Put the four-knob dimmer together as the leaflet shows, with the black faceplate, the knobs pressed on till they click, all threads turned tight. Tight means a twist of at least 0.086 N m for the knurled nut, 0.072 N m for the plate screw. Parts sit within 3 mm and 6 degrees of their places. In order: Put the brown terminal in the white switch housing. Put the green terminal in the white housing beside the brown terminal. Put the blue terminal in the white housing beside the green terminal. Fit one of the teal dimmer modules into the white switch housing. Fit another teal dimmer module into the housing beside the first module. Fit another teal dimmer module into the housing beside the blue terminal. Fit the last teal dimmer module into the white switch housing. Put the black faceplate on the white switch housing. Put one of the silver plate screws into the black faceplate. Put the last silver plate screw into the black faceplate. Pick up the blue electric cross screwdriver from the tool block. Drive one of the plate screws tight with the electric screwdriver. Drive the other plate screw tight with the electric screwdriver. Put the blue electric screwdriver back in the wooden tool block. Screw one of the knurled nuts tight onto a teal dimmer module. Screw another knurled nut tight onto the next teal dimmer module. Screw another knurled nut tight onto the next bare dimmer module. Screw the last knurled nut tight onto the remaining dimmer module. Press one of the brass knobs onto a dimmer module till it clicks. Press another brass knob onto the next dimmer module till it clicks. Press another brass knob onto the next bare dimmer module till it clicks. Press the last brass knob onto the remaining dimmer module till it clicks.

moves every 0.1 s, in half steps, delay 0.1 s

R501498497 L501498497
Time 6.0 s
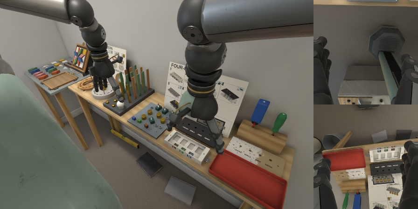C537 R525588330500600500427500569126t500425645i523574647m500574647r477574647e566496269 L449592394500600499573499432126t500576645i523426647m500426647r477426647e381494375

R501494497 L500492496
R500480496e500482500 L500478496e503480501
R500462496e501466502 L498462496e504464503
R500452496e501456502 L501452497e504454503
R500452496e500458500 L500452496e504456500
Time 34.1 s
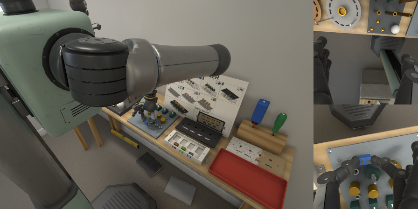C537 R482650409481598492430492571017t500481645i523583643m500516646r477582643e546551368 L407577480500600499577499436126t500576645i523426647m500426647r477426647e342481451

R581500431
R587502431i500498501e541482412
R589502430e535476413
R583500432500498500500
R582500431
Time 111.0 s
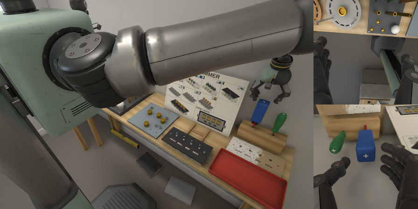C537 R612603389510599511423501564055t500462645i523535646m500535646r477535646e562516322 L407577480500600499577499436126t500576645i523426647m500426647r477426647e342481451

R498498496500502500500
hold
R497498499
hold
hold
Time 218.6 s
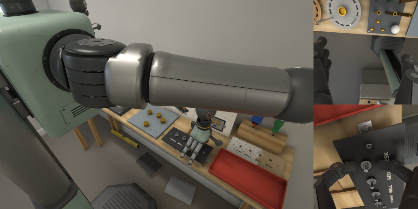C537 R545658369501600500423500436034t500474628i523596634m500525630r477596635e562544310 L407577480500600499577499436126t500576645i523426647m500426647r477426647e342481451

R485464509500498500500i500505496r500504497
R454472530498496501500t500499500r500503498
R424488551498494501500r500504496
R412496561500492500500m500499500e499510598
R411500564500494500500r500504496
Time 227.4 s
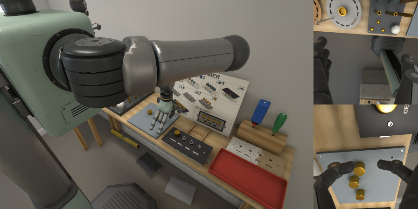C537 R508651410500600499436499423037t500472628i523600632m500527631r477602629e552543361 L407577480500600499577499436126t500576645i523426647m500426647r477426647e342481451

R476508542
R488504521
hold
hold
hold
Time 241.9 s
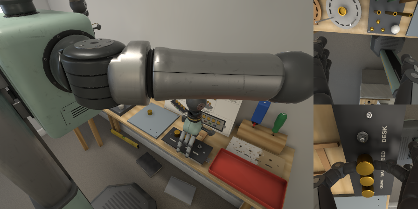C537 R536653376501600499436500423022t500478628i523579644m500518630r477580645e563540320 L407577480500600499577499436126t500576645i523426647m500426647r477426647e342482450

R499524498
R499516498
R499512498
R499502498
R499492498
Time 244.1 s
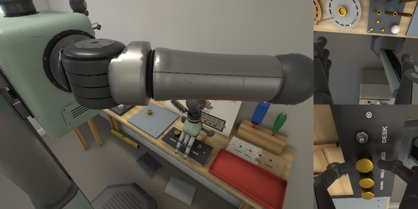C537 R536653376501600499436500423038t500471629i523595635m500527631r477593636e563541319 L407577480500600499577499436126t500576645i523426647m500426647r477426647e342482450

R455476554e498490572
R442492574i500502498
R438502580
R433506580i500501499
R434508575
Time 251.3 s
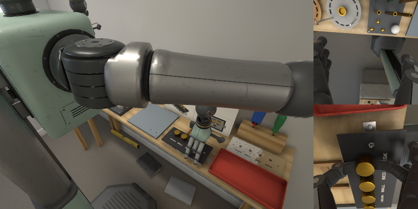C537 R545656369501600499436500423022t500478628i523579645m500518630r477578645e562541311 L407577480500600499577499436126t500576645i523426647m500426647r477426647e342481451

R499500498
R499492498
R499492498
R499494498502500499500
hold
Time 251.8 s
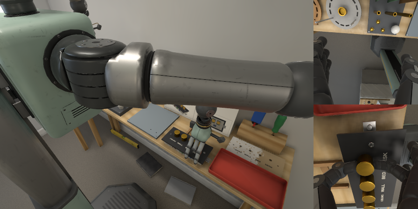C537 R545656369500600499436499423022t500478628i523578645m500518631r477578645e562541311 L408577480500600499577499436126t500576645i523426647m500426647r477426647e342482451

hold
R499494498t500511494m500481489
Rt500504498m500493497
R499494498t500500499m500500501
Rt500499500m500501500
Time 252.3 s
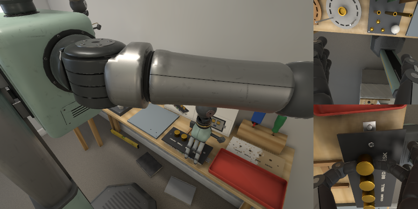C537 R545656369500600499436500423022t500478629i523578645m500518631r477578645e562541311 L407577480500600499577499436126t500576645i523426647m500426647r477426647e342482450

hold
Rt500499499m500501499
Rt500498499i500502499m500503499r500502499
Rt500493500i500509495m500508499r500509496
Rt500489500i500516491m500510499r500513493
R499494498t500489503i500516490m500511501r500517490
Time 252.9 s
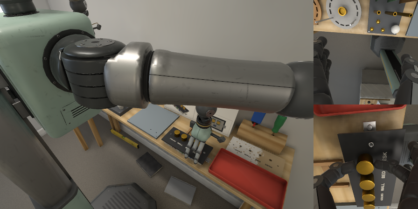C537 R545655369501600500436500423031t500474629i523580644m500522631r477580644e562541310 L407577480500600499577499436126t500576645i523426647m500426647r477426647e342482451

R499480498t500489508i500511493m500511506r500515490
R496462497t500489512i500508494m500511511r500511492
R492438488t500489513i500506496m500511513r500507494
R489422476t500489509i500505496m500511510e496464464
R481422460i500504497
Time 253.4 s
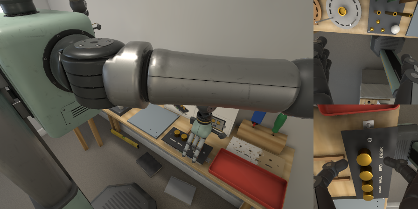C537 R544647368501600500436500423065t500458640i523598633m500540641r477600631e562538307 L407577480500600499577499436126t500576645i523426647m500426647r477426647e342482451

R475428447m500504502
R473436438t500499500r500501499
R473442438
R478456448
R484470466
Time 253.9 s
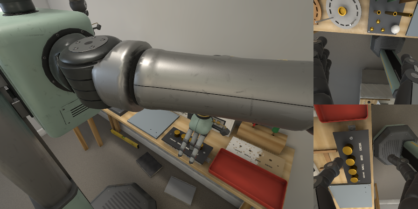C537 R538628354501600500436501423081t500450645i523602629m500548646r477602629e557532288 L407577480500600499577499436126t500576645i523426647m500426647r477426647e342481451

R490484483
R497494495
hold
hold
hold
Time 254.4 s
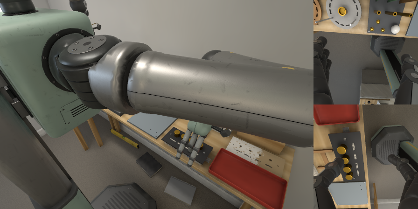C537 R537624350501600500436500423080t500451645i523602629m500548646r477602629e555531283 L407577480500600499577499436126t500576645i523426647m500426647r477426647e342481451

hold
hold
hold
hold
hold
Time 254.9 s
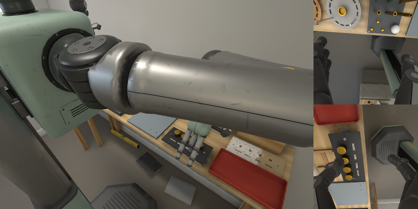C537 R537624350501600500436500423080t500451645i523602629m500548646r477602629e555531283 L407577480500600499577499436126t500576645i523426647m500426647r477426647e342481451

hold
hold
hold
hold
hold
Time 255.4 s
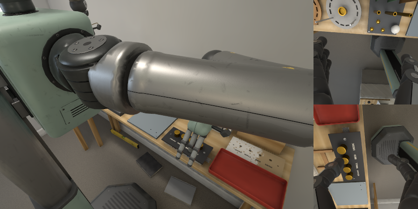C537 R537624350501600500436500423080t500451645i523602629m500548646r477602629e555531283 L407577480500600499577499436126t500576645i523426647m500426647r477426647e342481451

done
